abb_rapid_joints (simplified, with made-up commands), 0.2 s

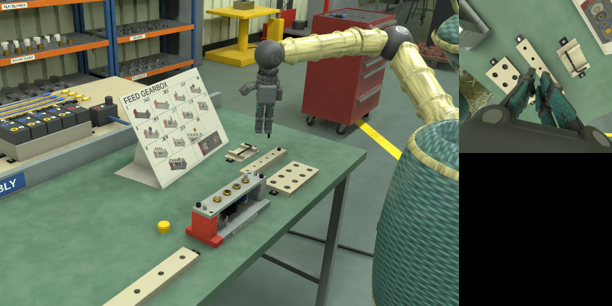R joints 124 42 73 111 -65 -88 28, 649 -123 982, 0 -1 -100, 60 -80 1, 12. Torso joints 453. Base. Camera -40 1022 1527, 52 -73 -44, -80 -60 4
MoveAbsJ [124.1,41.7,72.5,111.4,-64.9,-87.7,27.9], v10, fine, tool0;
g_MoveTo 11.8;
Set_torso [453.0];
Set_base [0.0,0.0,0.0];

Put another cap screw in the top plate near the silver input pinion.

MoveAbsJ [123.3,37.5,74.4,112.0,-64.1,-86.3,27.7], v300, fine, tool0;
g_MoveTo 0.4;
Set_torso [454.0];
